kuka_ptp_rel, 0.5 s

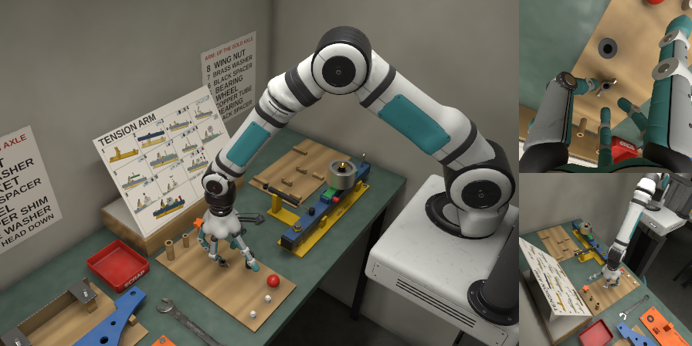R joints -24 49 99 0 32 -48, 553 222 62, 0 0 -100, 31 95 0, 43, tips 0 -31 146, 109 -36 133, 17 23 146, -17 23 146, -113 -37 129. Torso joints 834. Base. Camera -17 802 953, 49 -62 -61, -78 -63 2

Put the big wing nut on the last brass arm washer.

PTP_REL {A1 -0.21, A2 0.48, A3 -0.54, A4 0.16, A5 0.03, A6 -1.14}
GRIP(45.2)
SET_index({index_x 0.7, index_y -0.3, index_z -0.4})
